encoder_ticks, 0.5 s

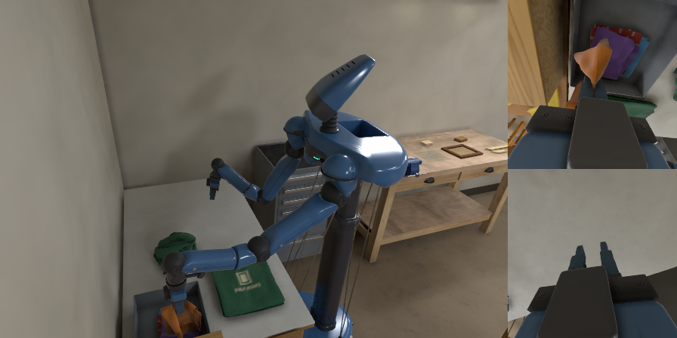R joints 33 18 107 0 -114 -27, 477 -473 128, 16 -10 -98, -10 -99 9, 30. L joints 11 57 50 0 -107 -6, 707 339 192, 0 0 -100, 8 -100 0, 7. Torso joints 684. Base. Camera 674 1169 1206, -23 -85 -48, -97 25 3
2423,2258,3261,2047,749,1736,30,2175,2696,2612,2049,834,1975,7,684,0,0,2048

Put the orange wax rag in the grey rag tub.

2424,2258,3261,2048,749,1735,30,2134,2670,2594,2001,889,2000,4,684,0,0,2048
